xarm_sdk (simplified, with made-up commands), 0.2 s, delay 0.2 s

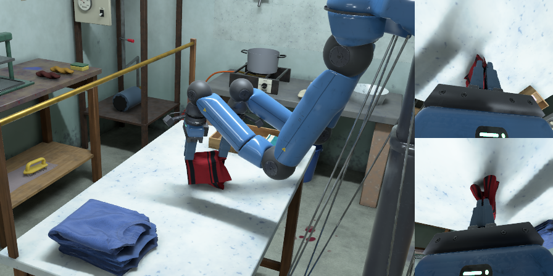R 439 33 119, 19 6 -98, -56 83 -6, 2. L 532 100 120, 15 -7 -99, 56 -82 15, 10. Base. Camera -20 1340 759, 34 -86 -39, -92 -39 5
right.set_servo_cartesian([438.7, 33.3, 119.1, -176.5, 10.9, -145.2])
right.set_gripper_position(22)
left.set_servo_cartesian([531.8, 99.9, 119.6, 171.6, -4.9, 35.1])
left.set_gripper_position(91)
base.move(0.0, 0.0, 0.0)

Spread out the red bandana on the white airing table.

right.set_servo_cartesian([472.0, 55.9, 97.8, -178.6, 5.8, -145.2])
right.set_gripper_position(0)
left.set_servo_cartesian([565.1, 121.8, 98.6, 174.8, -0.2, 34.9])
left.set_gripper_position(50)
base.move(0.0, 0.1, 0.0)
